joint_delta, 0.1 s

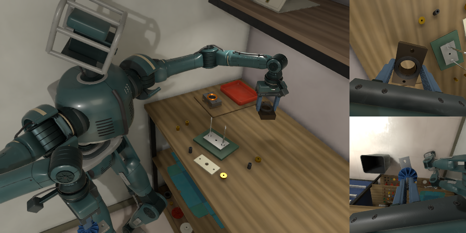R joints 130 77 -103 122 -68 107 -33, 331 -329 270, 0 0 -100, -98 18 0, 7. L joints 92 66 -78 71 87 -102 -49, 489 499 193, 0 0 -100, -81 -59 0, 59. Torso joints 374. Base. Camera 747 -537 930, -45 64 -62, 81 58 1

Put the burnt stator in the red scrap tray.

R501501501501501501500493 L494550510486490500476490 B500500500
